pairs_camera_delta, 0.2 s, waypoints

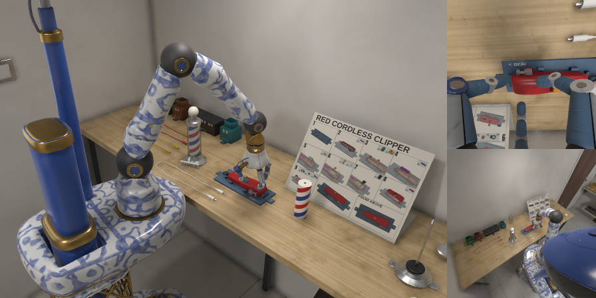R 116 120 1369, 7 81 58, -25 -55 80, 59, tips 0 -35 136, 30 17 136, -38 21 145. Base. Camera 872, 1 -86 -52

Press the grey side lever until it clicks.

position x=-6 y=-8 z=+2 rotation rx=+1.0 ry=-1.8 rz=-1.8 grip=-6 thumb thumb_x=+0 thumb_y=+1 thumb_z=-1 index index_x=-1 index_y=-1 index_z=-2 middle middle_x=+5 middle_y=-3 middle_z=-6 | base forward=+0 left=+0 turn_left=+0.0
